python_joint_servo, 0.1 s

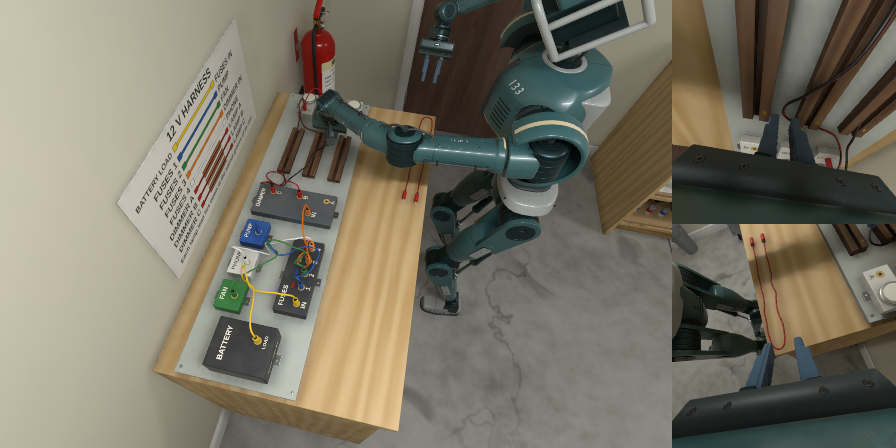R joints 54 97 -67 127 122 -59 113, 307 -273 146, 3 62 -78, 100 -8 -2, 29. L joints 84 4 -102 47 110 -62 127, 595 -23 60, 3 -35 -94, 100 0 4, 15. Torso joints 443. Base. Camera 382 910 1019, 11 -52 -85, -98 -22 1
right.servo_j([0.947, 1.685, -1.166, 2.216, 2.128, -1.035, 1.975])
right.gripper.move(0.029)
left.servo_j([1.467, 0.074, -1.781, 0.814, 1.911, -1.086, 2.210])
left.gripper.move(0.015)
torso.move(0.443)
base.move(0.000, 0.000, 0.000)

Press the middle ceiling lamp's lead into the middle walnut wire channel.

left.servo_j([1.450, 0.060, -1.779, 0.788, 1.907, -1.080, 2.198])
